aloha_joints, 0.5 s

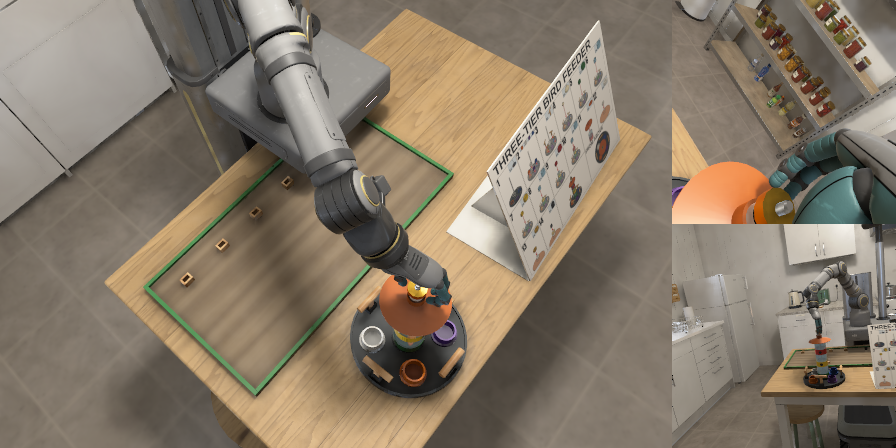R joints 51 28 23 87 21 42 -59, 526 -216 267, -1 -1 -100, 98 21 -2, 34, tips 13 16 105, 20 63 106, 5 62 105. Torso joints 558. Base. Camera 652 -477 1001, -35 32 -88, 76 64 -7
[0.895, 0.483, 0.396, 1.523, 0.373, 0.738, -1.023, 0.42, 0.013, 0.016, 0.105, 0.020, 0.063, 0.106, 0.005, 0.062, 0.105, 0.558, 0.000, 0.000, 0.000]

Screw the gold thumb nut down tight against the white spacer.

[0.910, 0.842, 0.521, 0.995, 0.269, 1.348, -1.573, 0.43, 0.012, 0.016, 0.105, 0.020, 0.063, 0.105, 0.005, 0.062, 0.105, 0.558, 0.000, 0.000, 0.000]
